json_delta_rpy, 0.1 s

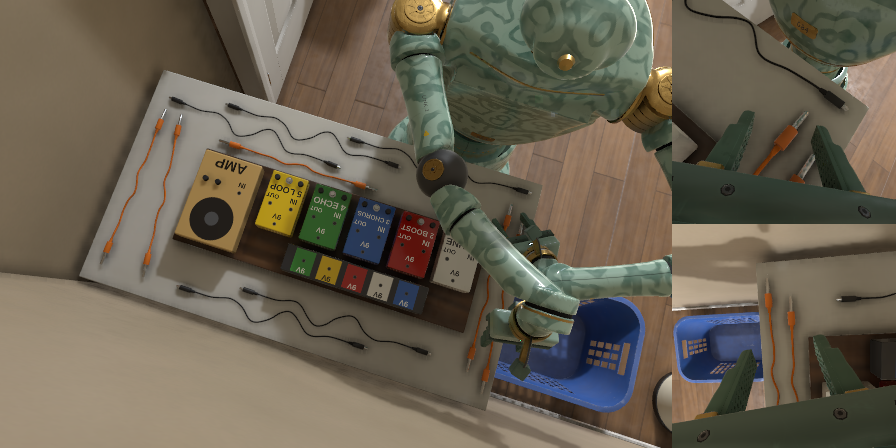R 640 119 979, 31 7 -95, 19 -98 -1, 58. L 364 108 839, -65 -39 -66, -52 86 0, 58. Base. Camera 686 -208 1944, -16 -6 -98, -33 94 0

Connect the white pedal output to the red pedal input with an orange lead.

{"left": {"position": {"x": -0.6, "y": 0.7, "z": 0.5}, "grip": 0.36}}
